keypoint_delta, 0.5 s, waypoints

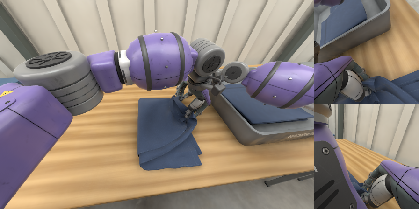R 107 310 382, -43 90 -11, -55 -16 82, 2, tips 16 39 124, 22 55 125, 4 56 125, -13 52 122. L 121 310 267, -42 90 -11, -82 -43 -38, 0, tips 14 -43 123, 25 -54 125, 4 -56 125, -12 -51 122. Base. Head -9 43. Camera 1151, 0 68 73, 100 0 0

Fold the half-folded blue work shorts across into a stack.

R500500500507502490493498512t499492501i499507501m500504500r500509499 L500500500487493494513507506t502512502i497493500m500495500r500490500 B500500500 E499500
